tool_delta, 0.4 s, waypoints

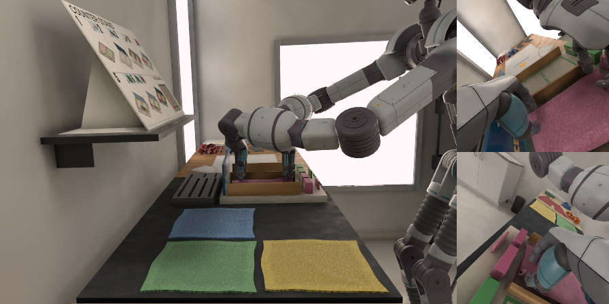R 224 356 1408, 0 100 -1, -7 -1 -100, 28, tips 21 34 153, 30 82 155, 6 82 155. L 38 355 1416, -1 100 1, -7 1 -100, 28, tips 21 -34 153, 30 -82 155, 6 -84 155. Base. Camera 434, -1 18 98, 100 4 0

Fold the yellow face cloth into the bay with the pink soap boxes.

R500501483500500500501t500500500i500500500m500500500 L500501483500500500499t500501500i500500500m500502499 B500500500
